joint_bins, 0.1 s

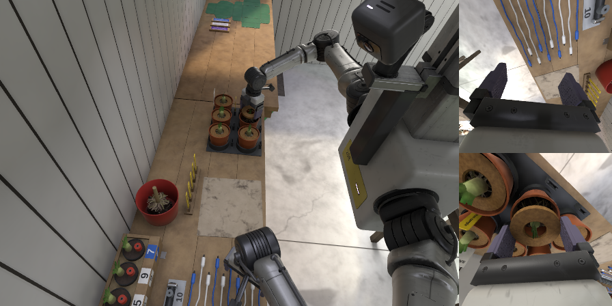R joints 67 86 -87 114 80 -73 -15, 379 -477 131, 0 0 -100, -71 70 0, 81. L joints 119 64 -125 132 93 -75 -56, 379 288 249, 0 0 -100, 87 -50 0, 94. Torso joints 510. Base. Camera 449 498 956, 1 -65 -76, -100 -8 6

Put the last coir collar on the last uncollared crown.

125 126 127 126 126 132 128 214 128 128 128 128 128 128 128 254 128 128 128 128
